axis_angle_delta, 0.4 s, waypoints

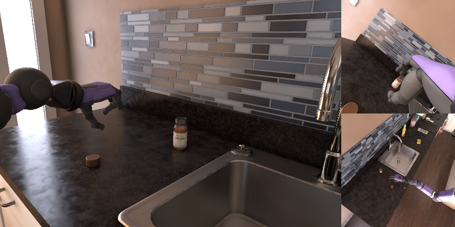R 544 74 146, 55 14 -83, 81 17 56, 57, tips 15 12 122, 23 84 123, 6 83 123, -9 31 78, -18 32 70. Camera 190 -484 341, 70 66 -28, 69 -72 2

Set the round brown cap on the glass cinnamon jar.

position: -4.6 2.6 1.0; rotation: -0.13 -0.99 -0.05 3.6; gripper: 5.7; thumb: 0.0 0.0 0.0; index: 0.0 0.0 0.0; middle: 0.0 0.0 0.0; ring: 0.0 0.0 -0.1; little: 0.0 0.0 0.0
